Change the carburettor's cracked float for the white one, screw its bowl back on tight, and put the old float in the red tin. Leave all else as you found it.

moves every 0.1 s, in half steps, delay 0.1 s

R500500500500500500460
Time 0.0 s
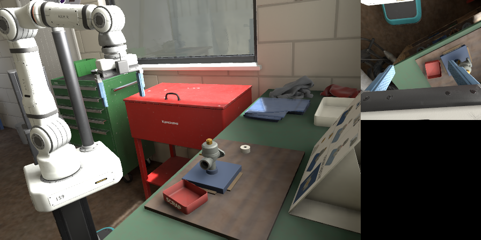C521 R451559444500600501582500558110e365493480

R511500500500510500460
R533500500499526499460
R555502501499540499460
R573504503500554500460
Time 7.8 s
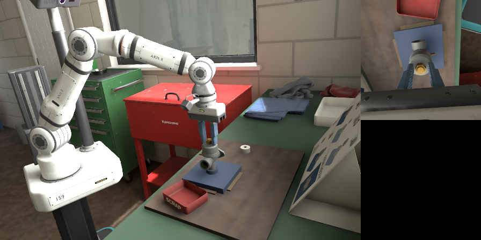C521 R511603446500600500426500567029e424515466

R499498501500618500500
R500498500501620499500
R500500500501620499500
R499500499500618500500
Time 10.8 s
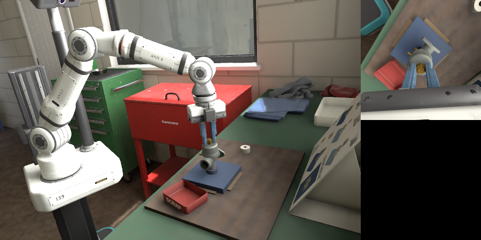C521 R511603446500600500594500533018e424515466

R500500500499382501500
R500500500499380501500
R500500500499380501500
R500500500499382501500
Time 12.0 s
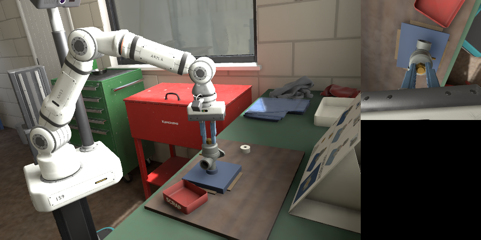C521 R511602446500600501401500513018e424515466

R499500501500382500500
R499500501500386500500
R499500501500400500511
R499500501500438500500
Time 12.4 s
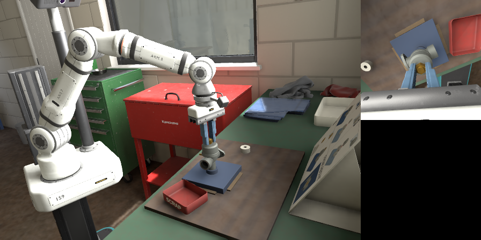C521 R511602446500600500426500433018e424515466

hold
hold
R500500500500508500500
R500500500500544500500
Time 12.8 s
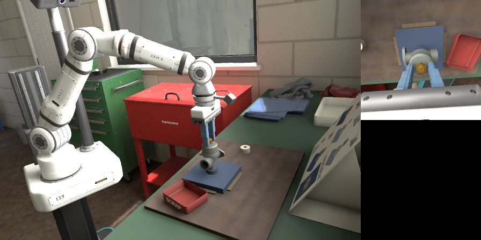C521 R511602446500600500447500415029e424515466

R500500500500584500500
R500498500500606500500
R500498500500616500500
R500500500500618500500
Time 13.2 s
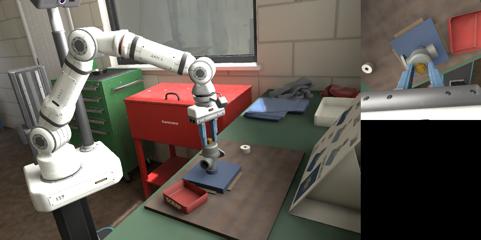C521 R511602446500600500412500453029e424515466

R500500500500618500500
R500500500499620499500
R500500500499620499500
R500500500501618499500
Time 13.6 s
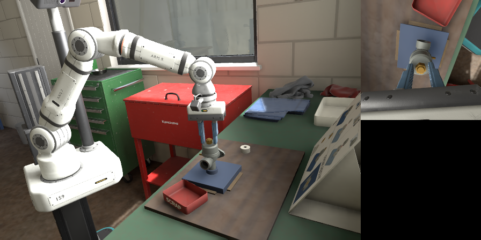C521 R511602446500600500408500539029e424515466

R500500500501618499500
R500500500500620500500
R499498501500620500500
R500500500500618500500
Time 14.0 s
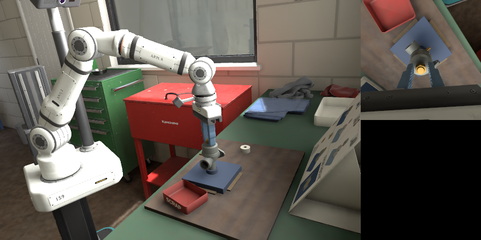C521 R511603446500600500473500596029e424515466

R499500499501618499500
R500500500501618499500
R500498500500620500500
R500498500500620500500
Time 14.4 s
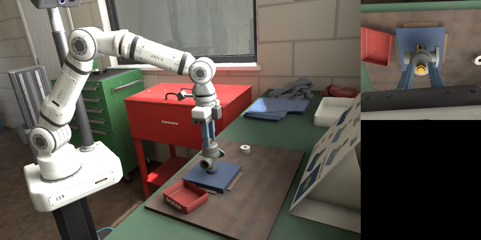C521 R511603446500600500557500582029e424515466

R500500500499618499500
R500500500500618497500
R500500500501618499500
R500500500501620499500
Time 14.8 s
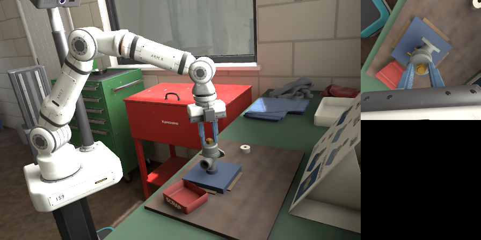C521 R511602446500600500600500507029e424515466

R500500500500618500500
R499498501500612500500
R500500500500600500471
R500500500500562500500
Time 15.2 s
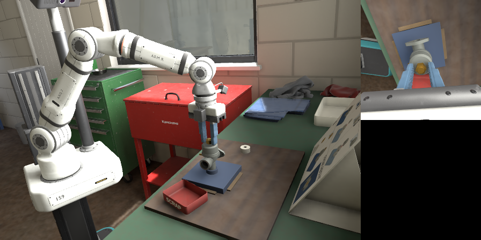C521 R511602446500600500570500428029e424515466

R500500500500522500500
hold
hold
hold
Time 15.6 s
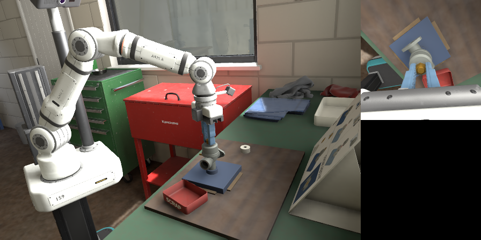C521 R511602446499600500547500412019e425515466

hold
hold
R500500500499458499500
R500500500500412500500
R500500500500390500500
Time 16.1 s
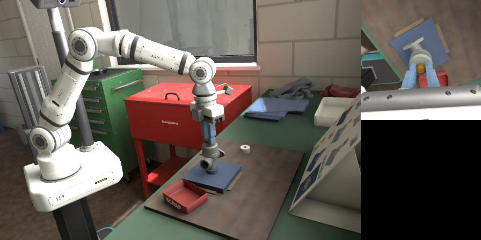C521 R511602446500600500565500424018e424515466

R500500500500384500500
R500500500500382500500
R500500500499382501500
R500498500499382501500
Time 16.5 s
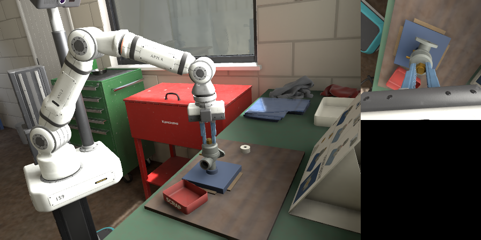C521 R511602446500600500600500500018e424515466

R500498500499380501500
R500500500499380501500
R500500500499382501500
R500500500499382501500
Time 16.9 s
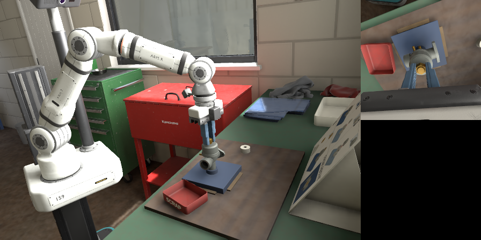C521 R511602446500600500563500578018e424515466

R500500500499380501500
R500500500499380501500
R500498500499382501500
R500500500499382501500
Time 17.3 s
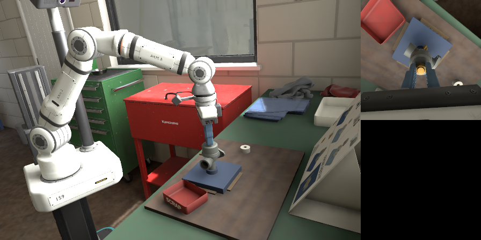C521 R511602446501600501479500598018e424515466

R500500500499380501500
R500500500499380501500
R500500500499382501500
R500500500499382501500
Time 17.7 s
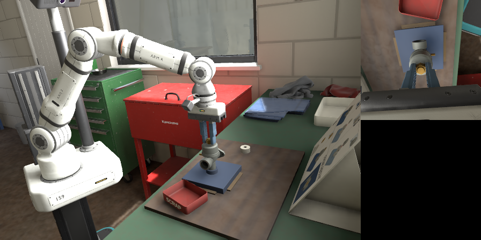C521 R511602446500600501411500545018e424515466

R500500500499380501500
R499500501499380501500
R499500501500382500500
R499500501500388500500
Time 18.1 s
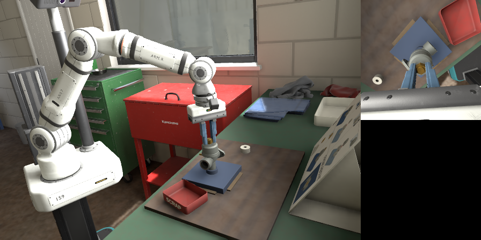C521 R511602446500600500409500459018e424515466

R499500501500400500511
R499500501500438500500
R499500501500478500500
R500498500
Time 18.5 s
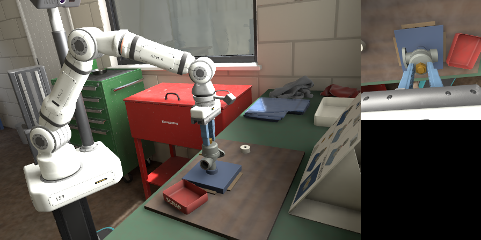C521 R511602446500600500447500415029e424515466

R500498500500508500500
R500498500500544500500
R500500500500584500500
R500500500500606500500
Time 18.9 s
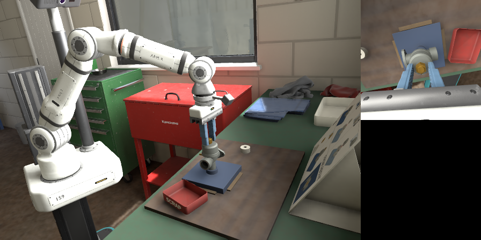C521 R511602446500600500430500429029e424515466

R500500500500616500500
R500500500500618500500
R500500500500618500500
R500500500499620499500
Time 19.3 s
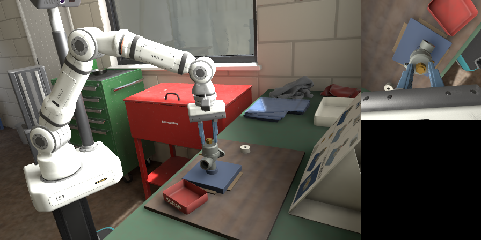C521 R511602446500600500400500507029e424515466

R500500500499620499500
R500498500501618499500
R500498500501618499500
R500500500500618500500
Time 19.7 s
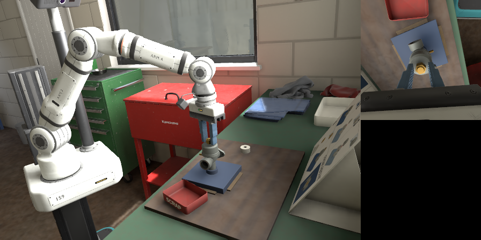C521 R511602446500600500442500582029e424515466

R499500501500618500500
R500500500500620500500
R499500499501620499500
R500500500501618499500
